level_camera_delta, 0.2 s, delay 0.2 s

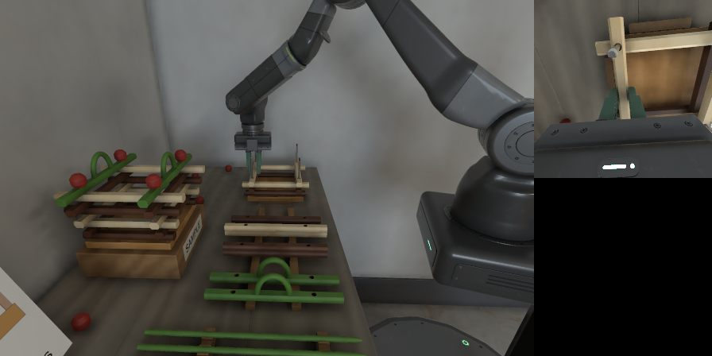R -45 327 812, 0 100 0, 100 0 -5, 17. Base. Camera 397, -1 40 92, 100 1 0

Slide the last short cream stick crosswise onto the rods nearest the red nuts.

R500501500500500500515 B500500500
